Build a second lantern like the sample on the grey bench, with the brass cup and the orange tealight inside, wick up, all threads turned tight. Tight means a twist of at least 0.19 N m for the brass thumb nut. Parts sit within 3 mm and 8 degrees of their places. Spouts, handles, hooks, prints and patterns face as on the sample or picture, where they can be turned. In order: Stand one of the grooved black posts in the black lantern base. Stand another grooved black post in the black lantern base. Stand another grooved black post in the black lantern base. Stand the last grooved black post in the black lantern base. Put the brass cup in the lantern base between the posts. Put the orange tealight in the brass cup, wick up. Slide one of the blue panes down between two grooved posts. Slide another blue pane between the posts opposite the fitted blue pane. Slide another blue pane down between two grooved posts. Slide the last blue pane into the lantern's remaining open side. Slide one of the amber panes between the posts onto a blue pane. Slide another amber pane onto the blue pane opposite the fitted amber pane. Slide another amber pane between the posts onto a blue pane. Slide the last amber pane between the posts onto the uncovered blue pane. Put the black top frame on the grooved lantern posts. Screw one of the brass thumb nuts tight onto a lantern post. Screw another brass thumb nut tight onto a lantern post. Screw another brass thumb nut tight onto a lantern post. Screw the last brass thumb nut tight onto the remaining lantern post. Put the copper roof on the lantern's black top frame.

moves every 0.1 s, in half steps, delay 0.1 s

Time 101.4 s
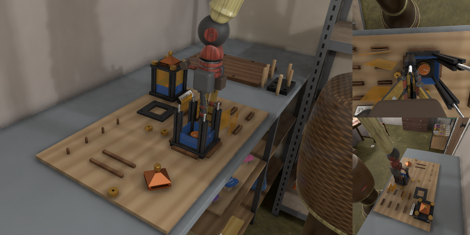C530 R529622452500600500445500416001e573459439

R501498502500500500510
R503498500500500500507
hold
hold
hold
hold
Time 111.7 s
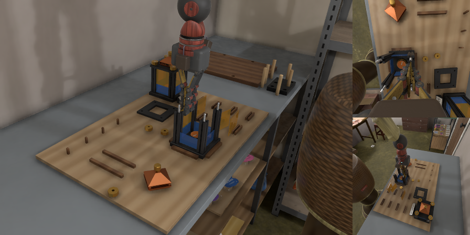C530 R515607449500600501417499555001e575452434

hold
hold
hold
hold
R503486500
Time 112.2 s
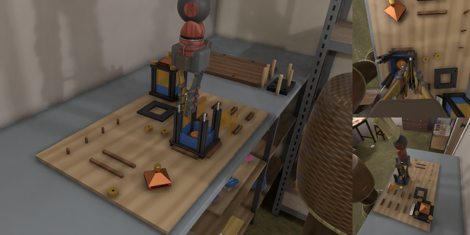C530 R515607449500600501417500555013e575453434

R503470500
R506446508500500500504
R513428523
R521430547
R530454575500502500500
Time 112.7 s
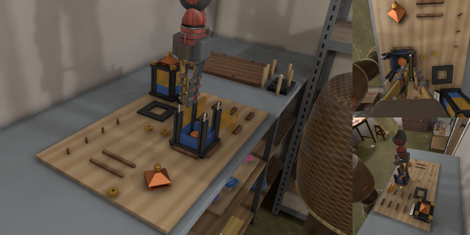C530 R517596452500600501417499555013e583445435

R536486593500504500500
R538510599499504498500
R539524596499504498500
R540530595502504499500
R535542582
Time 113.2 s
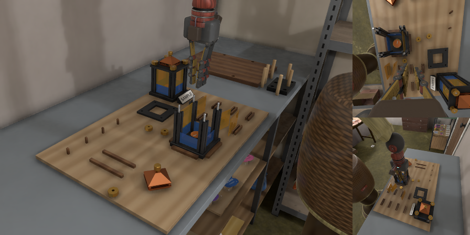C530 R525596476500600499418501558017e586447447

R527558562503502500500
R518564537
R508552517
R504532502
R503512498
